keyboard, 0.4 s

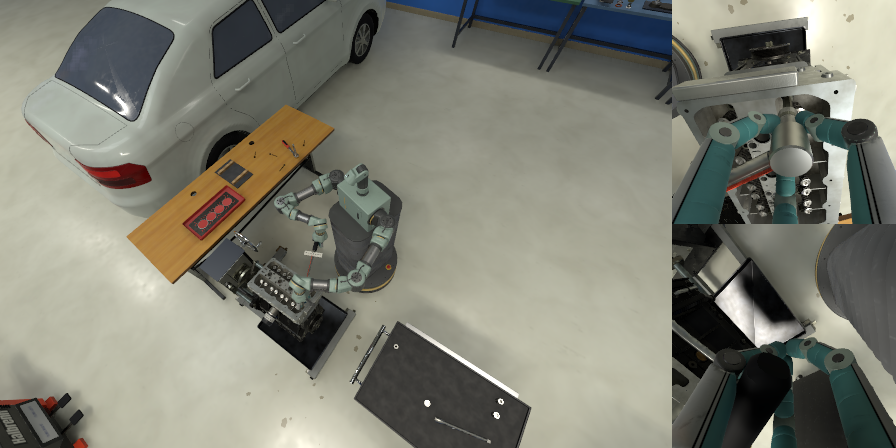R -245 1626 787, -14 99 -3, 97 13 -22, 2, tips 0 -6 145, 9 6 147, -9 5 146. L -321 1539 390, -11 98 -14, -21 -16 -97, 15, tips 0 21 146, 11 -6 145, -13 -5 145. Base. Camera 2515, -7 87 49, 100 9 0

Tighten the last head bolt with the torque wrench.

R> a16 r24 w6 q3 x2 thumb 0 -3 0 L> r11 w1 q3 z11
